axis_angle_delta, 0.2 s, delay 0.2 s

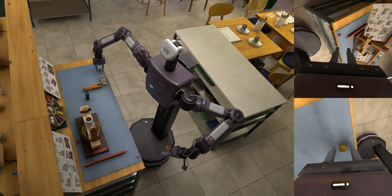R 184 -684 34, 8 18 -98, -91 42 0, 45. L 311 348 210, 42 -58 -69, 64 -35 68, 23. Base. Camera 866 582 1490, -46 -41 -79, -77 62 13

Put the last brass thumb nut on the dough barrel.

right position: 0.0 0.0 0.0; rotation: -0.74 -0.67 0.00 0.4; gripper: 0.5
left position: 0.0 0.0 0.0; rotation: -0.81 0.58 0.01 0.1
base: 0.0 0.0 0.0
